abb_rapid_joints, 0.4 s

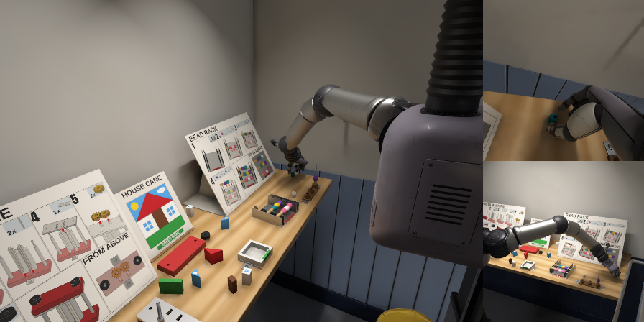R joints 104 46 -7 57 109 38 -34, 427 -639 29, 30 -23 -92, -61 -79 0, 16, tips 13 19 104, 13 59 105, 6 36 62, -8 34 55. Torso joints 791. Base. Camera 148 480 522, 40 -84 -36, -91 -42 -2
MoveAbsJ [104.1,45.6,-7.4,57.1,108.7,38.4,-33.9], vmax, fine, tool0;
g_MoveTo 15.9;
Set_thumb [12.8,19.0,104.5];
Set_index [13.2,58.5,105.4];
Set_middle [5.7,36.4,62.0];
Set_ring [-8.1,34.0,54.9];
Set_torso [791.3];
Set_base [0.0,0.0,0.0];

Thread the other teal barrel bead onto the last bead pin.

MoveAbsJ [99.0,45.8,-4.2,52.7,110.0,38.2,-35.1], vmax, fine, tool0;
g_MoveTo 6.0;
Set_thumb [12.9,25.3,104.5];
Set_index [13.2,50.3,105.5];
Set_middle [5.7,36.6,61.7];
Set_ring [-8.1,34.0,55.1];
Set_base [0.0,-0.1,0.0];
